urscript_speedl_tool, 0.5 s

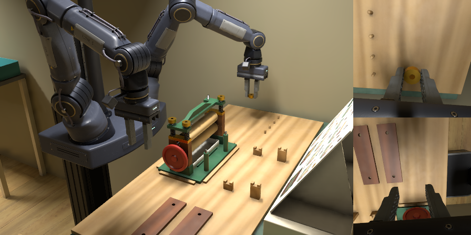R -117 468 874, 0 100 0, -84 0 54, 41. L 275 566 1422, 0 100 0, -84 0 54, 25. Base. Camera 691, -2 42 91, 100 5 0

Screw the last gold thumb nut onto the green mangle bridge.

speedl(in_tool([-0.117, -0.019, -0.010, -0.01, 0.00, -0.68]), a=5) # right
rq_move(161) # right
speedl(in_tool([0.198, 0.046, -0.119, 0.00, 0.00, 0.00]), a=5) # left
rq_move(228) # left
set_base([0.000, 0.000, 0.000])
